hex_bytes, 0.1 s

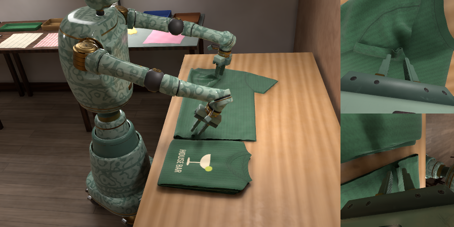R 26 955 1265, -55 83 9, -82 -56 12, 26. L 183 945 1758, -22 97 4, 67 13 73, 33. Base. Camera 993, -5 56 83, 100 10 0

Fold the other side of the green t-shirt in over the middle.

8017D179F8538087E6BFF7F68087C27DF7D47F6B30800800800
